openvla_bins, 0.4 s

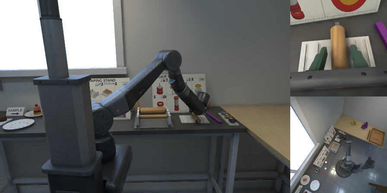R 350 119 1299, 4 46 89, 100 0 -5, 50. Base. Camera 496, -2 -97 -26

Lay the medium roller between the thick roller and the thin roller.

128 136 130 128 128 128 116 128 128 128
